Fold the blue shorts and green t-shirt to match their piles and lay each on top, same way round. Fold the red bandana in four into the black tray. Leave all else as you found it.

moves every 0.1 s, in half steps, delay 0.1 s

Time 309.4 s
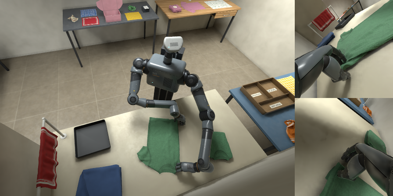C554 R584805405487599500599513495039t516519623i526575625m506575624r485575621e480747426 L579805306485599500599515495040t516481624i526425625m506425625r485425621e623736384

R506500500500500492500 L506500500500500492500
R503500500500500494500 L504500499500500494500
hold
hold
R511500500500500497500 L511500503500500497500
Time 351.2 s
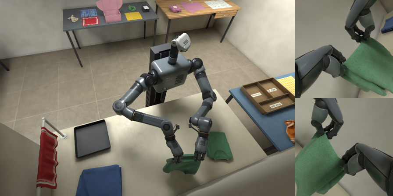C554 R563738307505591459549462421000t517543621i525559625m506561625r487552621e469717380 L598738312505591459530538588000t518455620i525439625m506439625r487445621e640733432

B500500561
B500500551
L496498501 B500500538
R496500501 B500500521
R494500500 L496498499
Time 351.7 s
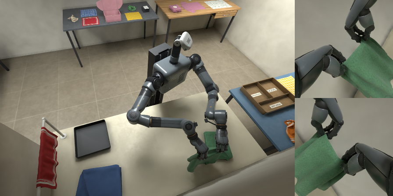C554 R598738313512591461563462432000t517543621i525559625m506561625r487552621e488717367 L631738325513591461512538592000t517455620i525439625m506439625r487445621e648734448

L494498497
R496500499500500500500
hold
R501498501 L501500501
R501498501
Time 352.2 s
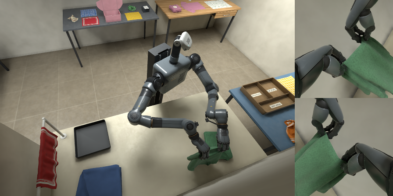C554 R597738313512591461563462432000t517543621i525559625m506561625r487552621e487717368 L630738324513591461512538592000t517455620i525439625m506439625r487445622e647733447

hold
hold
hold
hold
hold
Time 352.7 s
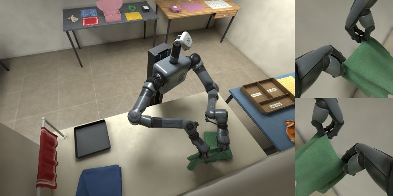C554 R597738313512591461563462432000t517543621i525559625m506561625r487552621e487717368 L630738324513591461512538592000t517455620i525439625m506439625r487445622e647733447

hold
hold
hold
hold
hold
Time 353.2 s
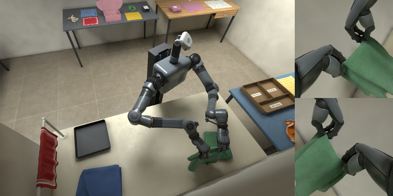C554 R597738313512591461563462432000t517543621i525559625m506561625r487552621e487717368 L630738325513591461512538592000t517455620i525439625m506439625r487445622e647733447

hold
hold
hold
hold
hold
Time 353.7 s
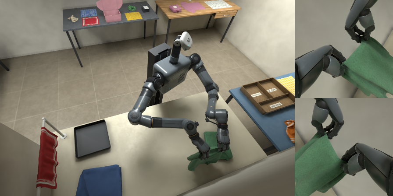C554 R597738313512591461563462432000t517543621i525559625m506561625r487552621e487717368 L630738325513591461512538592000t517455620i525439625m506439625r487445622e647733448

hold
hold
hold
hold
hold
hold
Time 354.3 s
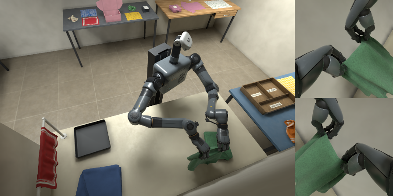C554 R597738313512591461563462432000t517543621i525559625m506561625r487552621e487717368 L630738325513591461512538592000t517455620i525439625m506439625r487445622e647733448

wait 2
R510498504500502500500 L510498499500502500500
R521498507500504500500 L524498496500504500500
R534498511500506500500 L537498494500506500500
R540496514500508500500 L544498493500508500500
R543498514500508500500 L547498493500508500500
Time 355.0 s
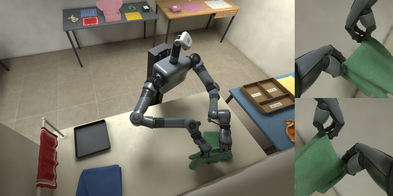C554 R602738315511591461560463430000t517543621i525559625m506561625r487552621e495721365 L636738323512591461515538591000t517455620i525439625m506439625r487445622e650731448

R543498514500508500500 L545498494500508500500
R543498514500508500500 L545498494501508501500
R543496514499508499500 L545498494501508501500
R541498512499508499500 L545498494500508500500
R541500512500508500500 L545500497499508501500
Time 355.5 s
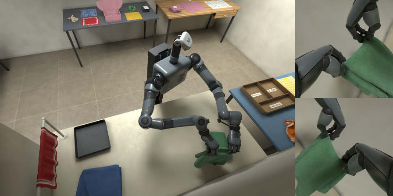C554 R614737318508591460554462425000t517543621i525559625m506561625r487552621e510725362 L648738322508591460522537590000t517455620i525439625m506439625r487445622e653726448

R542500511500508500500t506532482e551502494 L544500498499508501500
R542500511497506500500 L545498497499506499500
R544498510497506500500 L547500498499506499500
R544500507497508500500 L545502500497508500500
R544502504496508499500 L547500501497508500500
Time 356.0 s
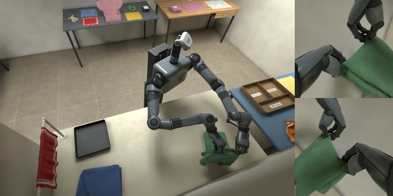C554 R626738321505591459549462422000t517543621i525559625m506561626r487552621e524726362 L661738321505591459529538588000t518455620i525439625m506439625r487445622e654721447

R545500503496506499500 L547502501497506500500
R545502500497506500500 L547502501497506500500
R544502498497508500500 L545502500499508499500
R545502497497508500500 L547502501499508499500
R545502497496506499500 L545502503497506500500
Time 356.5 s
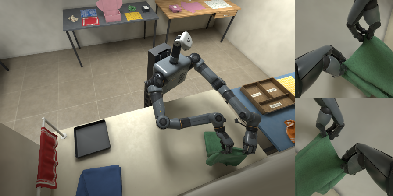C554 R639739321502590456543460419000t517543621i525559625m506561626r487552621e540725364 L673739321502590456535540584000t518455620i525439625m506439625r487445621e653714443

R535502498496504499500 L535502504499504499500
R524502498499504499500e525490506 L523500503499504499500
R510500499 L510498501
R500498500
hold
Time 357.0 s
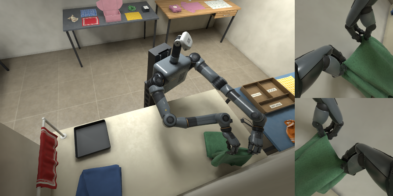C554 R646739320501589455540458418000t516543621i525559625m506561626r487552621e546724365 L680739321500589454538542582000t518455620i525439625m506439625r487445621e650708440

hold
hold
hold
hold
hold
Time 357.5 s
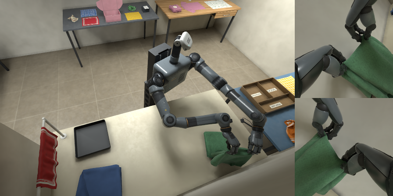C554 R646739320501589455540458418000t516543621i525559625m506561626r487552621e546724365 L680739321500589455538542582000t518455620i525439625m506439625r487445621e650708440

hold
hold
hold
hold
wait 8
R497504489492500500500 L499502490493500499500
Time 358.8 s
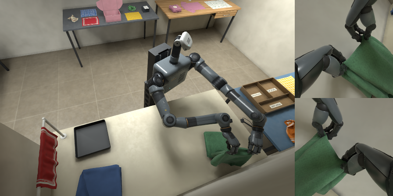C554 R646739320501589455540458418000t516543621i525559625m506561626r487552621e546724365 L680739321500589455538542582000t518455620i525439625m506439625r487445621e650708440

R493510479484500502500 L496508479484500499500
R490518476477500500500i498474488 L491516477477500500500
R491524480473500499500 L491522480475500500500
R497530497477500500500 L499530496477500500500
R501532513486500500500 L500532511483500500500
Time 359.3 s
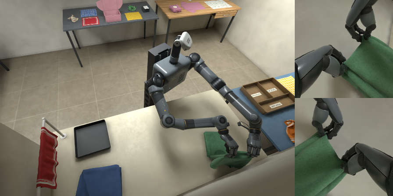C554 R644743315500579439540444427000t516544621i525559625m506561626r487552621e543727365 L679743316501580440538555574000t518455620i525439625m506439625r487445621e649715440

R500536525492500500500 L502534527490500501500
R497534531494500500500 L499534533494502500500
R497532531 L497532534
R499530533 L496530533e520540542
R499528533 L499530533
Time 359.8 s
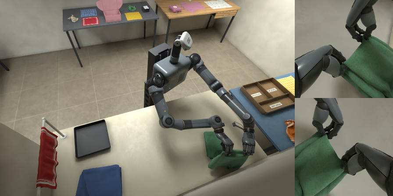C554 R644752322500575434540440431000t516544621i525559626m506561626r487552621e543732368 L679752323501576435539560570000t518455620i525439625m506439625r487445621e655731453

R500528534e500510506 L500528534501500501500
R499526535 L499526535
R499524535 L499526535
R499526538503500500500 L497526537
R499526538 L499524538
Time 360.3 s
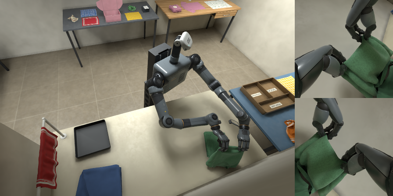C554 R644760331500576435540440431000t516544621i525559626m506561626r487552621e543736370 L679760333501576435539559571000t518455620i525439625m506439625r487445621e658739463

R499524538 L502524538
R499524538 L502524538
R499526538 L500524537501500501500
R500524537 L500524537
R500524537 L499526535
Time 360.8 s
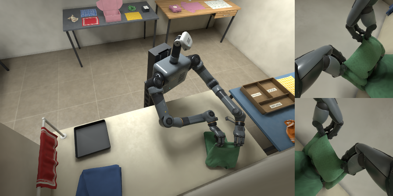C554 R644767342500576435540440430000t516544621i525559626m506561626r487552621e544741374 L679767343501576436538559571000t518455620i525439625m506439625r487445621e659746474

R499526535503500500500e504510510 L499526535
R499526535e504508507 L499524535503500500500
R499524535503500500500 L499526535
R499524535504500501500 L499526535504500501500
R499524535504500501500 L500524537504502501500
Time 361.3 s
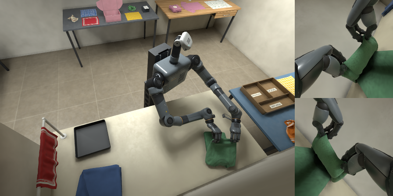C554 R644774352501578437540442429000t516544621i525559626m506561626r487552621e546745377 L679774353501578437538558572000t518455620i525439625m506439625r487445621e659751484

R499526535503500500500 L500526537504502499500
R499526535503500500500 L499526535503500500500
R499526535506500500500 L500526534504500501500
R499526535 L500524534
R499526535503500500500 L500526534504500499500
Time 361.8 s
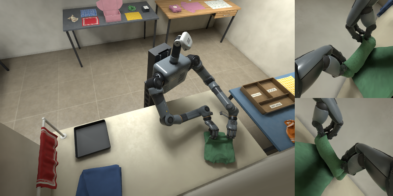C554 R644782362500580440540445427000t516544621i525559625m506561626r487552621e547749381 L678781363501580440539555574000t518455620i525439625m506439625r487445621e658753492

R500526534506500500500 L500528534506500500500e502500530
R499528533508500500500 L500528534507500501500
R499528533508500500500 L499526533508500500500
R499528533510500501500 L499528533511500500500
R500528531510500501500 L499528530511500500500
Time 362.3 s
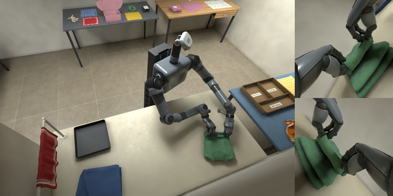C554 R643790371500584445540450423000t516544621i525559625m506561626r487552621e548753386 L678789373501584445538550577000t518455620i525439625m506439625r487445621e659754500

R499522524508500500500e503506508 L502522524508500500500
R499514516506500500500 L500516517506500500500
R500506508 L500508508
hold
hold
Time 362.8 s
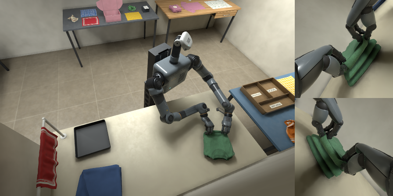C554 R643794376500586450540454421000t516543621i525559625m506561626r487552621e549754388 L678794378501587450538546580000t518455620i525439625m506439625r487445621e659754502

L500500500
hold
L499498499
R499492493499500499500 L500490492499500501500
R500482483496500499500 L500482483496500501500
R500470475493500499500 L500472475492500500500
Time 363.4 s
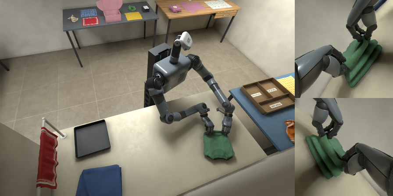C554 R644792374501586448540452422000t516543621i525559625m506561626r487552621e548754387 L678792376500586449538547579000t518455620i525439625m506439625r487445621e659753501

R501464467492500500500 L498466467490500499500
R501464465490500501500m500484493 L498464465490500499500
R500464466489500500500 L500462463489500500500
R500464463492500500500 L500462463490500501500
R500464463494500500500i498474488e496478476 L500464463494500500500
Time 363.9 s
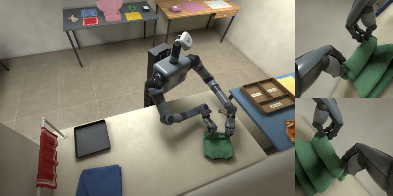C554 R644782365501581441540446426000t516543621i525559625m506561626r487552621e548750382 L678782366500581441538555574000t518455620i525439625m506439625r487445621e659753494

R500464463494500500500 L500466463494500500500
R501466462493500499500 L500466460493500499500
R500468460494500500500t506532481r500498500 L501466462493500499500
R500466460494500500500 L498466462494500500500
R500466460494500500500 L500466460494500500500
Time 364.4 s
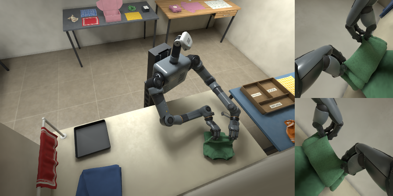C554 R644772354501577437540442429000t516543621i525559626m506561626r487552621e546744377 L678772355500577436538559571000t518455620i525439625m506439625r487445621e659750485

R501468462494500500500 L501466462494500500500
R500466460494500500500 L501464462496500499500i498524489
R500464460494500500500 L501464462496500499500
R500464463496500499500e493476482 L498464462
R498462462 L500462463497498500500
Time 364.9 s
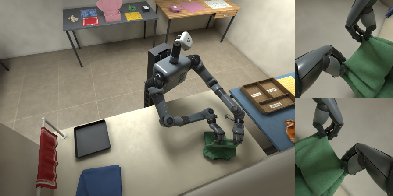C554 R644763343501574433539438432000t516543621i525559626m506561626r487551621e545739372 L678763344500575433539561569000t517455620i525439625m506439625r487445621e660746474

R498458462497500500500 L498458462496498499500
R500458460 L498456462496500499500
R500458460497498500500 L498456462
R500458460497500500500 L500458460497500500500
R500460463497500500500 L501460462
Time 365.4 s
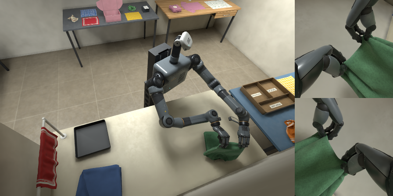C554 R644751332501573432540437433000t516544621i525559626m506561626r487551621e543733369 L678751333500573431539563567000t517455620i525439625m506439625r487445621e659738464

R501462462497500500500 L503464463497500500500
R504470462497500500500e500476489 L505468463
R507476465497500500500 L508474463497500500500
R514480466496500499500 L515480465496498499500
R521486467496500499500 L522486469
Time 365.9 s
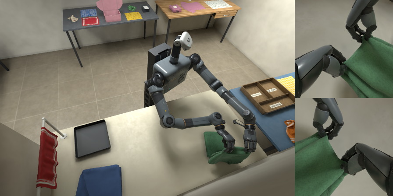C554 R646743321501571430539435435000t516544621i525559626m506561626r487551621e544728367 L680743322500571429538565565000t517455620i525439625m506439625r487445621e655728452

R524492479 L527492476
R523496489497500500500 L523496486497500500500
R513498496
R503498500 L504498501
R499498501 L501498501
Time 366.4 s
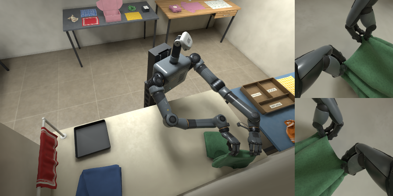C554 R650742318501570428539434436000t516544621i525559626m506561626r487551621e549727368 L685742319500570428538566564000t517455620i525439625m506439625r487445621e652719444

hold
hold
hold
hold
hold
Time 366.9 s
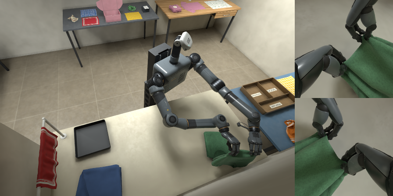C554 R650742318501570428539434436000t516544621i525559626m506561626r487551621e549727368 L685742319500570428538566564000t517455620i525439625m506439625r487445621e652719444

hold
hold
hold
hold
R500502500
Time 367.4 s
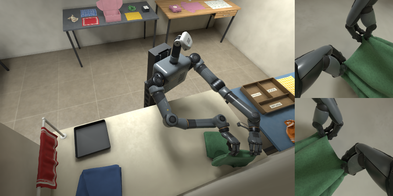C554 R650742318501570428539434436000t516544621i525559626m506561626r487551621e549727368 L685742319500570428538566564000t517455620i525439625m506439625r487445621e652719444

R500510503 L500508506
R500520508501498501500 L500520508501500499500
R500530514 L501530513
R499536518503500500500 L500534517503500500500
R499536521e500512506 L500536523
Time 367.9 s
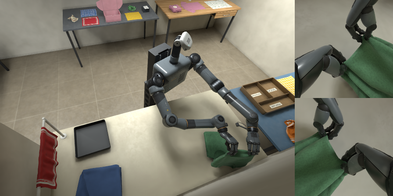C554 R650749320501571429540435435000t516544621i525559626m506561626r487551621e548730369 L685748321501571429538565566000t517455620i525439625m506439625r487445621e653724447

R499534524503500500500e500510506 L499534524
R499530527 L497532528503500500500
R497530531503500500500 L497528531e517532537
R497528534 L497528534503500500500e519532538
R496528535503500500500 L499528535
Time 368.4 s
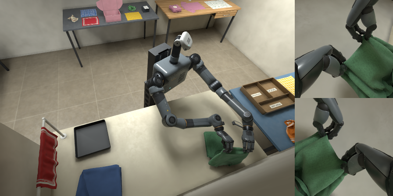C554 R650757328501572431540436434000t516544621i525559626m506561626r487551621e548734371 L684757329501573431538563567000t517455620i525439625m506439625r487445621e656734457

R497526537 L497526537503502500500
R497526537503500500500 L496526538
R496526538504500501500 L496526538503500500500
R495524540 L496526538
R496524538503500500500 L497524537501500501500
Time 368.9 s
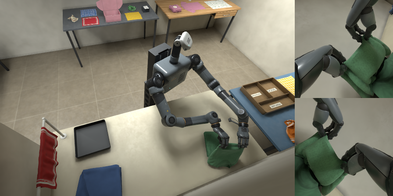C554 R649765338501574433540438432000t516544621i525559626m506561626r487551621e548739374 L684765340501574433539561569000t517455620i525439625m506439625r487445621e659743468

R496526538503500500500 L496526538503500503500
R496526538503500500500e504510510 L499526538503500500500
R497526537503500500500 L497526537503502500500
R497524537504500501500 L496526535504500501500
R496526535504500501500 L496526535506500500500
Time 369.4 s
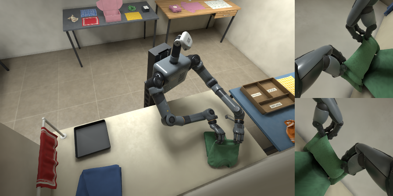C554 R648772349501576435540441430000t516543621i525559626m506561626r487551621e549743377 L683772350501576435538560571000t517455620i525439625m506439625r487445621e659748479

R496526535504500501500 L496526535
R495526537506500500500 L496526535504500501500
R496524535 L496526535504500501500
R496526535506500500500 L497524537506500500500
R496526535 L499524535506500500500
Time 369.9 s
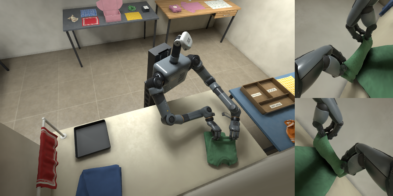C554 R647780359501579439540444428000t516543621i525559626m506561626r487551621e549747381 L682779360501579439538556573000t517455620i525439625m506439625r487445621e659752488

R496524535504500501500 L497526534
R496526535506500500500e503510511 L496528535506502500500
R495528534506500500500e503510511 L497528534506500500500
R496526533508500500500e501512513 L496526533508500500500
R496528533510500501500 L497528534510500501500
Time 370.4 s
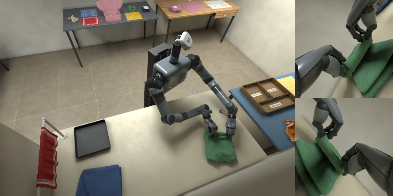C554 R646787368501582443540448425000t516543621i525559626m506561626r487551621e550751385 L681787370501582443538552576000t517455620i525439625m506439625r487445621e658754496

R496528533510500501500 L497528531510500501500t505471483e507496524
R496528530508500500500 L497530531510500499500
R497522525508500500500 L497522523507500499500
R497516517506500500500 L499516516506500500500
R497506509503500500500 L499508510
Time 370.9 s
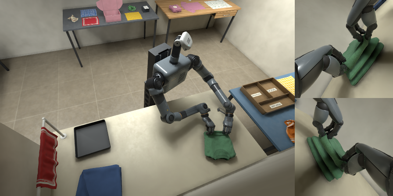C554 R645794376501586449540454421000t516543621i525559626m506561626r487551621e550754389 L680794377501586449538546580000t518455620i525439625m506439625r487445621e659753501

R500502503
hold
hold
hold
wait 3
R499500501504500499500t506530484i498476489m500485493r500500499 L500500500504500501500t504473485i498522491m500512495
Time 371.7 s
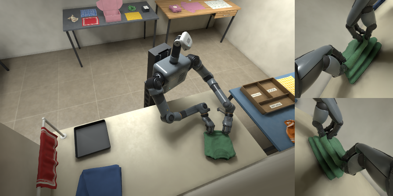C554 R645794376501587450540454421000t516543621i525559625m506561626r487551621e550754389 L680794378501586450538546580000t518455620i525439625m506439625r487445621e659753502

R499498501508500500500t503515493i499487494m500492495r500505500 L500500500508500500500t502488494i499513495m500506497r500496500
R500498503511502500500t501494501i500500498m500501498r499511500 L500498500511500500500t500507501i500501499m500499499r499492500
R500498503514502500500t501486502i501506499m500504499r499509500 L500498503514502500500t499516503i500496500m500496500r499491499
R501496504516500501500t501484502i501506499m500505499r499509500 L500498503516502501500t499517503i500495500m500495500r499493500
R500496503516500501500t501489502i500503500m500501500r500503500 L500498503516500501500i500497501m500498501r500498500
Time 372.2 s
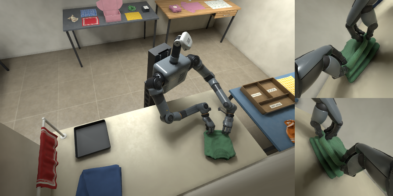C554 R645794377500592460540463416014t517532623i525563624m506564625r486561621e549755389 L680794379500592460539537584015t517468623i525436625m506436624r486436621e662750500

R500498503514500500500t500492501i500505501m500504500r499506500 L497498503514500500500t500509501i501494500m500495500r499494500
R501498504514500500500t500491500i501509500m500508500r499510500 L499498504516500498500t500509500i501491500m500491500r499490500
R501496504514500500500i501509500m500510500r499511500 L500498506517500500500t500507500
R500498506516500498500m500507500 L499498504516500501500
R499498504517500500500r500503500e496498496 L499500504514500500500
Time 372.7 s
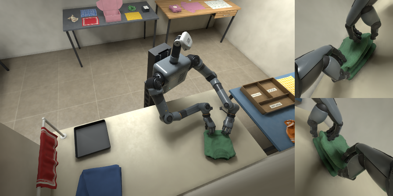C554 R646794379501596474540476412036t517520624i526573624m506573624r485574621e548756389 L680794380499597474538524589037t517480624i526427625m506427625r485426621e664747497

R499498504516500501500 L501498504514500500500
R500498506511500500500 L500498506511500500500
R500500506506500500500 L501498504508500500500
R500500503503500500500
hold
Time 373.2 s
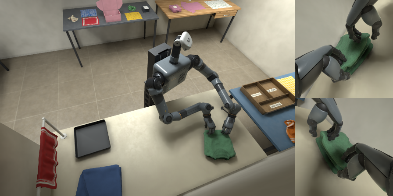C554 R646793380500598483540484410037t517520623i526573624m506574625r485574621e547756389 L680793381500599483538516591038t517481624i526426625m506426625r485426621e666745495

hold
R500498511504500501500 L497500514504500499500
R499498524507500501500 L496500527507500499500
R499496530508500500500 L499498530508500500500
R500490525508500500500 L499490524508500500500
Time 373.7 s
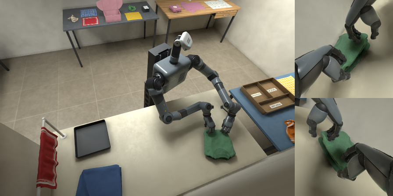C554 R645793385500599487540488409037t517520623i526574624m506574625r485574621e547757390 L680793386500599487538512592038t517481624i526426625m506426625r485426621e666744498

R500474514 L499472516
R500458506 L500458508
R500454503 L500454503
R497458500e507488490 L501458499
R496460493 L506460494
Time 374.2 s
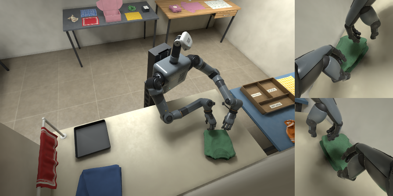C554 R645783387500599489540490409037t517520623i526574624m506574625r485574621e549755389 L680783388500599489538510592038t517481624i526426625m506426625r485426621e669740500

R493464487499500501500 L510462487497500500500
R490464482 L513466482
R486464477497500500500 L513466479
R481468473 L515466473
R480470469 L517468469499500499500
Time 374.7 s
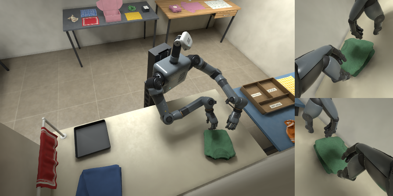C554 R642773382500599488540489409037t517520623i526574624m506574625r485574621e547753386 L684773383500599488538511592038t517481624i526426625m506426625r485426621e671737495

R480472463497500500500 L520472463
R479472459 L522474460497500500500
R481480468 L518478467
R487488476e487490485 L514486477
R494492489 L506494489
